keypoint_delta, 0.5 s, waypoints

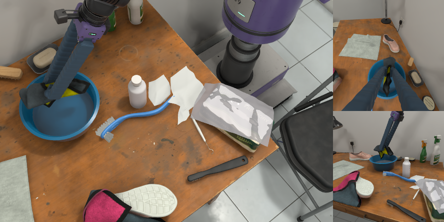R -299 961 534, -48 86 -14, -28 0 96, 10. Camera 1153, 3 90 43, 100 -3 0

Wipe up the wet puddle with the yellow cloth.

R500500499499500506502500496
